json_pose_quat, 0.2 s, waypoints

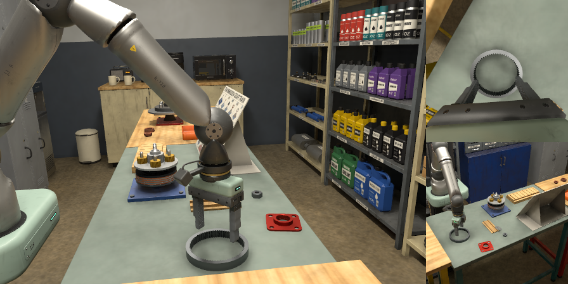R 543 -73 875, 0 0 -100, -71 70 0, 82. Base. Camera 474 -727 1247, 10 96 -26, 99 -11 -3
{"arm": {"position": [0.543, -0.073, 0.875], "rotation": [0.002, 0.385, -0.923, -0.002], "gripper": 0.082}, "base": [0.000, 0.000, 0.000]}

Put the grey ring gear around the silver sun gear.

{"arm": {"position": [0.543, -0.074, 0.874], "rotation": [0.001, 0.385, -0.923, 0.000]}}
